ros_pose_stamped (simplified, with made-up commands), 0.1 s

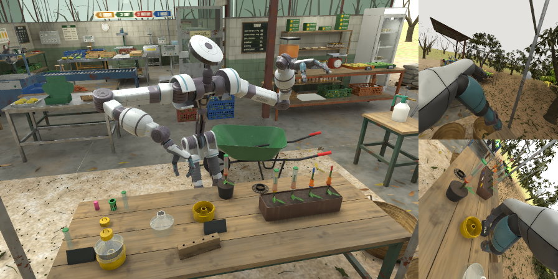R 462 -429 256, 25 -18 -95, 64 77 2, 42, tips 21 27 153, 34 89 155, 9 89 155. L 591 450 713, 81 -20 -55, -49 -75 -44, 119, tips 21 14 152, 30 -130 154, 6 -130 154. Base. Camera 1609 -964 1041, -77 48 -42, 54 84 -2
right_pose: {position: {x: 0.4616, y: -0.4287, z: 0.2556}, orientation: {x: 0.337, y: 0.928, z: -0.044, w: 0.150}}
right_gripper: {position: 0.0422}
right_thumb: {thumb_x: 0.0211, thumb_y: 0.0267, thumb_z: 0.1535}
right_index: {index_x: 0.0340, index_y: 0.0893, index_z: 0.1547}
right_middle: {middle_x: 0.0092, middle_y: 0.0892, middle_z: 0.1548}
left_pose: {position: {x: 0.5907, y: 0.4503, z: 0.7131}, orientation: {x: -0.812, y: 0.343, z: -0.467, w: 0.071}}
left_gripper: {position: 0.1190}
left_thumb: {thumb_x: 0.0214, thumb_y: 0.0135, thumb_z: 0.1519}
left_index: {index_x: 0.0299, index_y: -0.1297, index_z: 0.1536}
left_middle: {middle_x: 0.0058, middle_y: -0.1302, middle_z: 0.1545}
base: {forward: 0.0000, left: 0.0000, turn_left: 0.000}

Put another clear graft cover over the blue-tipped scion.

right_pose: {position: {x: 0.4316, y: -0.4722, z: 0.2421}, orientation: {x: 0.365, y: 0.918, z: -0.051, w: 0.149}}
right_thumb: {thumb_x: 0.0212, thumb_y: 0.0266, thumb_z: 0.1535}
left_pose: {position: {x: 0.5906, y: 0.4503, z: 0.7137}, orientation: {x: -0.812, y: 0.343, z: -0.466, w: 0.072}}
left_thumb: {thumb_x: 0.0213, thumb_y: 0.0135, thumb_z: 0.1519}
left_index: {index_x: 0.0299, index_y: -0.1295, index_z: 0.1536}
left_middle: {middle_x: 0.0058, middle_y: -0.1301, middle_z: 0.1545}
base: {forward: 0.0000, left: -0.0001, turn_left: 0.000}
